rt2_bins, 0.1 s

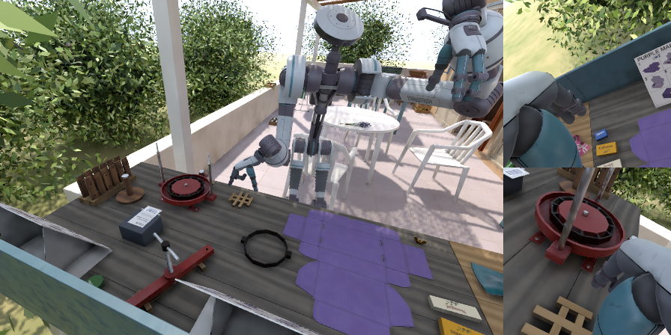R 475 -402 92, 14 -2 -99, -20 -98 0, 83, tips 22 -14 152, 22 125 154, 9 54 94. L 693 202 634, 0 0 -100, -100 0 0, 119, tips 21 14 152, 30 -130 154, 6 -130 154. Base. Camera 1426 -255 743, -86 -9 -49, -13 99 4

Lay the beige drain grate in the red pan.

0 128 128 128 128 128 128 59 128 128 128 130 128 128 127 148 146 128 128 128 128 128 128 0 128 128 128 128 128 128 128 128 128 128 128 128
